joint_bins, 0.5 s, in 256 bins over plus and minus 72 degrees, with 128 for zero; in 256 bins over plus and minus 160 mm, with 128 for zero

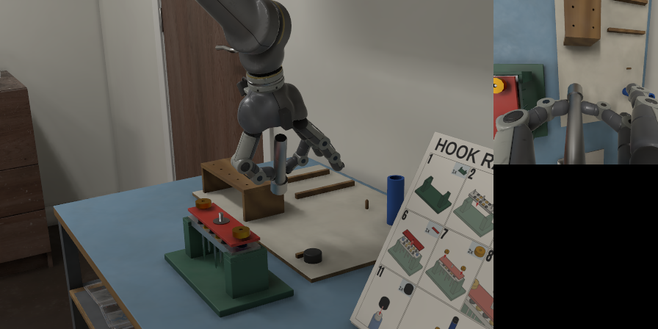R joints 4 37 -25 103 32 50 -62, 622 -171 147, 23 16 -96, 97 -15 20, 16, tips 0 -22 157, 30 98 176, 0 17 159, -30 98 176. Torso joints 773. Base. Camera -24 -1138 540, 49 82 -31, 85 -53 -5

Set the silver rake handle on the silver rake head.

145 115 144 142 117 119 56 2 128 128 128 128 128 128 128 128 128 128 128 128 127 128 128 128
